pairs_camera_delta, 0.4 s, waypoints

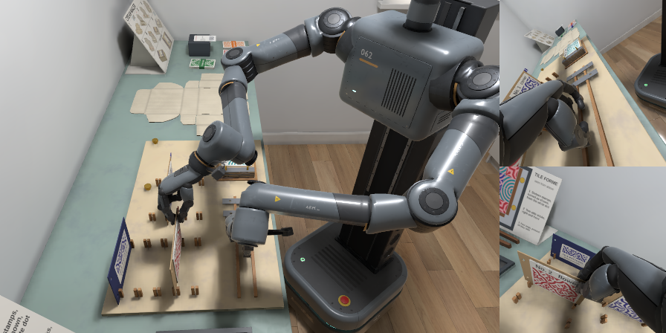R -176 123 878, -4 91 41, -100 -1 -8, 0, tips 17 39 123, 24 54 125, 6 54 124, -13 40 62. L -16 205 959, -3 76 65, 26 64 -73, 13, tips 17 -25 108, 26 -66 109, 6 -44 75, -13 -40 66. Base. Camera 814, 3 -76 -65

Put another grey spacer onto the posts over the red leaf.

R: position x=+1 y=-25 z=-21 rotation rx=+0.1 ry=+0.0 rz=+0.0 grip=+1 thumb thumb_x=+4 thumb_y=+27 thumb_z=-13 index index_x=-1 index_y=-17 index_z=-7 middle middle_x=+0 middle_y=-13 middle_z=-7 ring ring_x=+0 ring_y=+1 ring_z=-4 | L: position x=+0 y=+0 z=+0 grip=-1 thumb thumb_x=+0 thumb_y=+0 thumb_z=+0 index index_x=+0 index_y=+0 index_z=+0 middle middle_x=+0 middle_y=+0 middle_z=+0 ring ring_x=+0 ring_y=+0 ring_z=+0 | base forward=+0 left=+0 turn_left=+0.0
